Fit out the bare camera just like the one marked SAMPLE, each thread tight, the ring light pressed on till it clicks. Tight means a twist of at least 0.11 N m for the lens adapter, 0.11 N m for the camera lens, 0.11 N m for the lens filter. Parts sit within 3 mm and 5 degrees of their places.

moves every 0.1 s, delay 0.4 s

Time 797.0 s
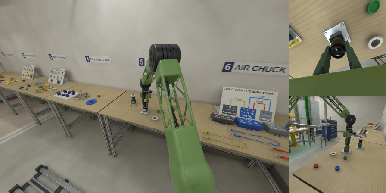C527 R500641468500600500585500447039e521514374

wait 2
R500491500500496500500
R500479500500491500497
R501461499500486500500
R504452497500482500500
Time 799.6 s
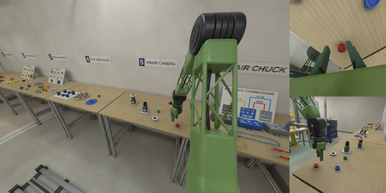C527 R567650417500600501572500570049e558494348

hold
R500499500500500500500
hold
hold
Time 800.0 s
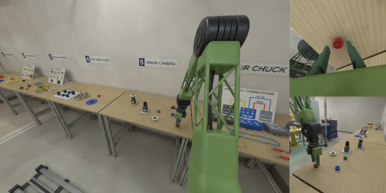C527 R572655413500600500560500580049e561495351

R500504500
R500508500
R500512500
R500513500
R500511500
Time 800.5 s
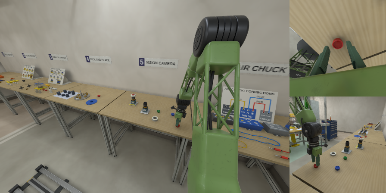C527 R572656413500600500560500580049e562495351

R500507500
hold
hold
R500500500500500500473
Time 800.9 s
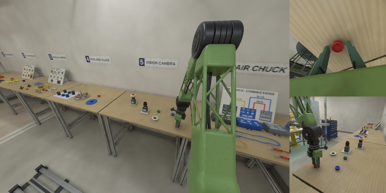C527 R572660413500600500560500580049e562497354

R500500500
hold
hold
hold
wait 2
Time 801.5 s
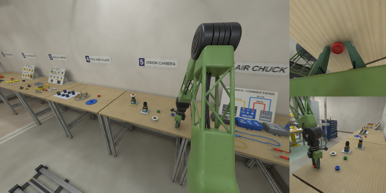C527 R572662413500600500560500580049e562498355

hold
hold
hold
hold
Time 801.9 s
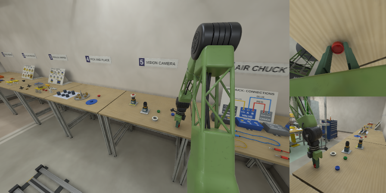C527 R572662413500600500560500580033e562498356

hold
R497491503500492500500
R491482507500483500500
R476476517500473500500
R462475529500466500500
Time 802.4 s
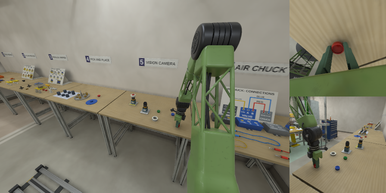C527 R572662413500600500560500580032e562498356

R454477535500463500500
R453478536500463500500
R453480537500463501500
R453480536500463501500
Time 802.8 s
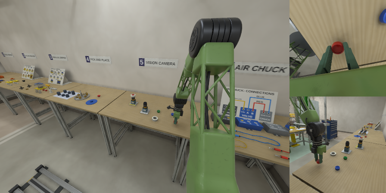C527 R565654418500600500532500595032e558496352

R454481536500463500500
R453480536501463500500
R453480536501462501500
R453480536500462501500
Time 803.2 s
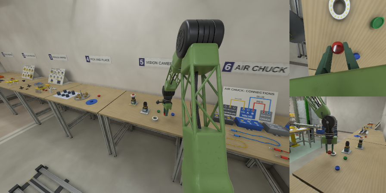C527 R542643436500600499470501595032e544497355

R453481537500463501500
R454482536500463500500
R458487532501463500500
R463494528501464501500
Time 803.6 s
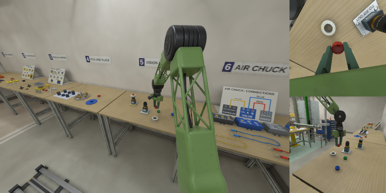C527 R521634451500600500423500564032e533501360

R477502518500472501500
R489508509500482500500
R497507503500492500500
hold
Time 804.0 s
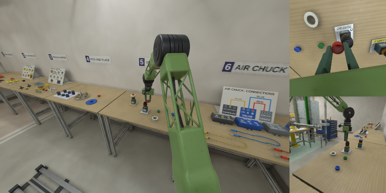C527 R503628465500600500401500513032e524507367

hold
hold
R500503500
R500505499
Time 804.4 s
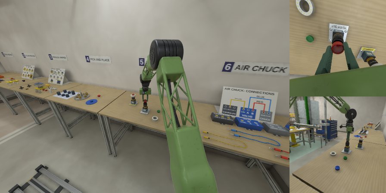C527 R500631468500600500400500497032e522510370

R500506499
R500506500500502500500
R500505500500516500500
R500502500500532500500
R500501500500539500500
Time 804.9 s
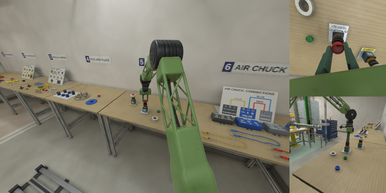C527 R500632468500600500400500497032e522510370

R500501500500540500500
R500501500500541500500
R500501500500541500500
R501501500500540500500
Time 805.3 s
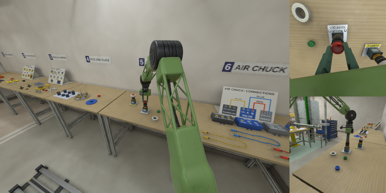C527 R500633468500600500402500521032e522511371

R501501500500540500500
R500501500500540500500
R500501499500540500500
R500501499500540500500
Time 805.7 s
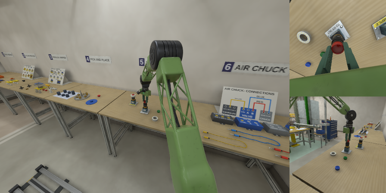C527 R500633468500600500437500578032e522511371

R501501499500540500500
R501501499500540500500
R500501499499540500500
R500501499500540500500
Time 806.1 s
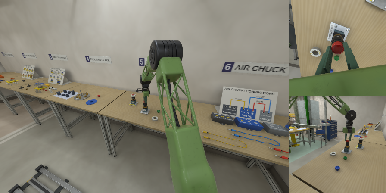C527 R500633468500600500493500600032e522511371

R500501499500540500500
R500501499499540500500
R500501499499540500500
R500501499500540500500
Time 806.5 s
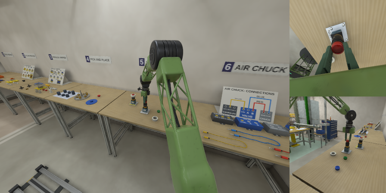C527 R500633468500600500544500590032e522511371

R500501499500540500500
R500501499499540500500
R500501499499540500500
R500501499500540500500
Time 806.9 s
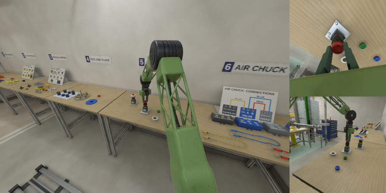C527 R500633468500600500587500549032e522511371

R500501499500540500500
R500501499499540500500
R500501499500540500500
R500501499500540500500
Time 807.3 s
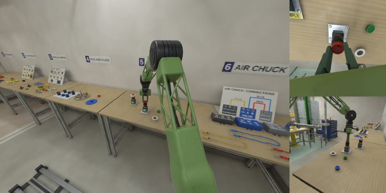C527 R500633468500600500599500483032e522511371

R500501499500540500500
R500501499500540500500
R500501499500540500500
R500501500500540500500
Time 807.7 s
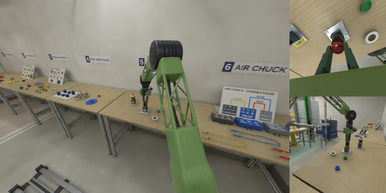C527 R500633468500600501571500430032e522511371

R500501500500540500500
R500501500500540501500
R500501499500540501500
R500501500500540500500
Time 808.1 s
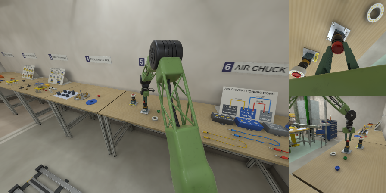C527 R500633468500600500526500404032e522511371

R500501500500540500500
R500501500500540500500
R500501500500540500500
R500501500500537500500
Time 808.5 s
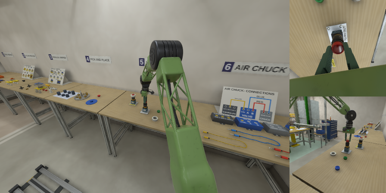C527 R500633468500600500467500406032e522511371

R500501500500523500500
R500501500500508500500
hold
hold
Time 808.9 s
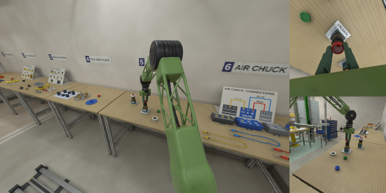C527 R500633468500600500415500447032e522511371

R500501500500500500510
R500501500500500500509
hold
hold
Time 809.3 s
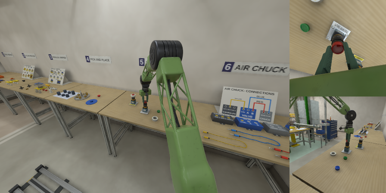C527 R500633468500600500408500460032e522511371

R500500500500490500500
R500500500500474500500
R500500500500464500500
R500500500500461500500
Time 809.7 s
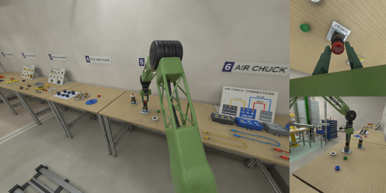C527 R500633468500600500408500460041e522511371

R500500500500460500500
R500500500500460500500
R500499500500460500500
R500499500500460500500
